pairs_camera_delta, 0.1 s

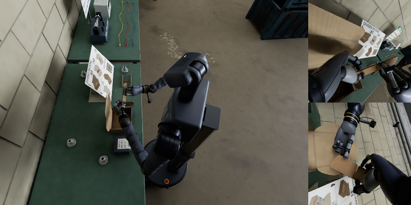R -225 -76 1280, -96 -5 29, -29 27 -92, 29, tips 15 17 109, 16 77 110, 6 45 63, -10 43 56, -22 42 51. L -239 -1 1276, 26 -58 77, 96 13 -23, 11, tips 15 -34 124, 24 -60 125, 7 -61 125, -10 -40 66, -22 -39 59. Base. Camera 1284, 7 -52 -85

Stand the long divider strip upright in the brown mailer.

R: position x=-1 y=+0 z=+0 grip=-15 thumb thumb_x=+0 thumb_y=+6 thumb_z=-1 index index_x=+1 index_y=-7 index_z=-2 middle middle_x=+0 middle_y=+0 middle_z=+0 ring ring_x=+0 ring_y=+0 ring_z=+0 little little_x=+0 little_y=+0 little_z=+0 | L: position x=+3 y=-7 z=+9 rotation rx=+0.0 ry=+0.0 rz=+0.0 grip=+1 thumb thumb_x=+0 thumb_y=+2 thumb_z=+0 index index_x=+0 index_y=-1 index_z=+0 middle middle_x=+0 middle_y=+0 middle_z=+0 ring ring_x=+0 ring_y=+0 ring_z=+1 little little_x=+1 little_y=+0 little_z=+0 | base forward=+0 left=+0 turn_left=+0.0
